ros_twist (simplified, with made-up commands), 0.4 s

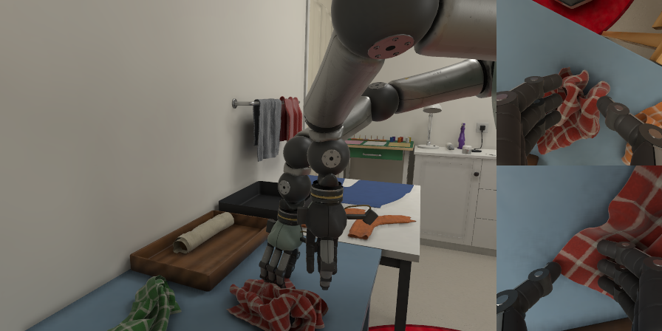R 557 132 19, 11 2 -99, 19 98 4, 39, tips 0 -29 145, 23 28 146, 0 28 147, -23 28 147. L 429 242 113, 0 0 -100, -35 94 0, 38, tips 0 29 145, 23 -27 147, 0 -27 147, -23 -27 147. Camera 283 869 448, 43 -88 -19, -90 -44 0

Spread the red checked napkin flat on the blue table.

right_twist: {linear: {x: 0.001, y: 0.006, z: -0.001}, angular: {x: 0.00, y: 0.00, z: 0.00}}
right_gripper: {position: 0.031}
right_thumb: {thumb_x: 0.000, thumb_y: 0.011, thumb_z: -0.001}
right_index: {index_x: 0.000, index_y: -0.010, index_z: 0.000}
right_middle: {middle_x: 0.000, middle_y: -0.013, middle_z: 0.000}
right_ring: {ring_x: 0.000, ring_y: -0.012, ring_z: 0.000}
left_twist: {linear: {x: 0.000, y: 0.000, z: 0.000}, angular: {x: 0.00, y: 0.00, z: 0.00}}
left_gripper: {position: 0.038}
left_thumb: {thumb_x: 0.000, thumb_y: 0.000, thumb_z: 0.000}
left_index: {index_x: 0.000, index_y: 0.000, index_z: 0.000}
left_middle: {middle_x: 0.000, middle_y: 0.000, middle_z: 0.000}
left_ring: {ring_x: 0.000, ring_y: 0.000, ring_z: 0.000}
